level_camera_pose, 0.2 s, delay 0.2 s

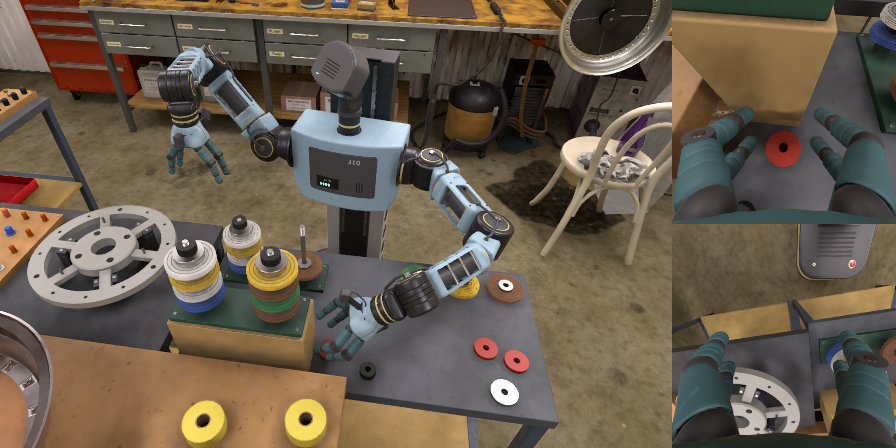R -342 625 898, 0 100 0, 96 0 -29, 112, tips 19 -66 131, 19 66 131, -19 66 131, -19 -66 131. L -16 769 512, -76 64 3, 4 0 100, 61, tips 19 39 131, 19 -39 131, -19 -39 131, -19 39 131. Base. Camera 1610, 0 67 74, 100 -1 0
R415656474500600500596500471112t500500500i500500500m500500500r500500500 L496692378424564503504500600061t500500500i500500500m500500500r500500500 B500500500

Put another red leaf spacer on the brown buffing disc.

L496695378424564503504500600062
